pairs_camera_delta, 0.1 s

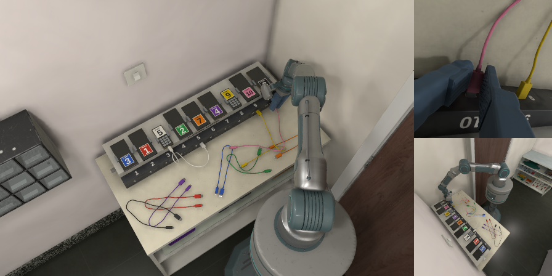R 318 -149 1854, -24 59 77, -81 31 -50, 14. Base. Camera 2403, -3 -48 -88

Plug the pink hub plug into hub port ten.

position x=-3 y=-3 z=+2 rotation rx=+0.0 ry=-0.2 rz=+0.0 grip=-6 | base forward=+0 left=+0 turn_left=+0.0
